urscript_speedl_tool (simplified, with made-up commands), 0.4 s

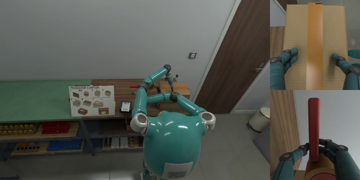R 85 900 1092, 0 5 100, -5 -100 5, 16, tips 0 -19 146, 12 15 146, -12 13 146. L 404 889 1086, 38 93 3, -2 3 -100, 92, tips 0 55 145, 12 -54 147, -12 -56 145. Base. Camera 1135, 3 66 75, 100 -4 0

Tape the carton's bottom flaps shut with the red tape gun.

right: speedl(in_tool([0.002, -0.049, 0.001, 0.00, 0.00, 0.00]), a=5)
right: rq_move(254)
right: set_thumb([0.000, 0.000, 0.000])
right: set_index([0.000, -0.001, -0.003])
right: set_middle([0.000, 0.003, 0.003])
left: speedl(in_tool([0.000, 0.000, 0.000, 0.00, 0.00, 0.00]), a=5)
left: rq_move(69)
left: set_thumb([0.000, 0.003, 0.001])
left: set_index([0.000, 0.000, 0.000])
left: set_middle([0.000, 0.003, 0.001])
set_base([0.000, 0.000, 0.000])
